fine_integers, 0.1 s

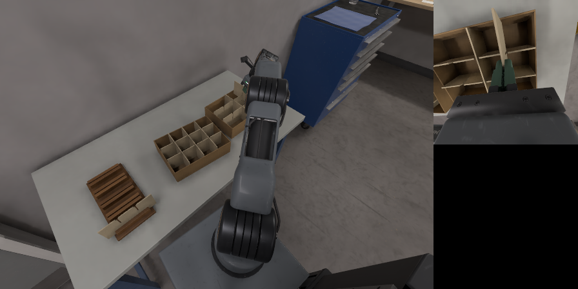R 538 -449 117, 37 3 -93, 9 -100 0, 2. Base. Camera 1 122 698, 49 -36 -79, -59 -81 0
53824,-44937,11727,-30668,-1416,-5935,207,0,0,0

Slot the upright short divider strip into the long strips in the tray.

53744,-44942,10216,-30674,-1421,-5942,39,-3,0,2
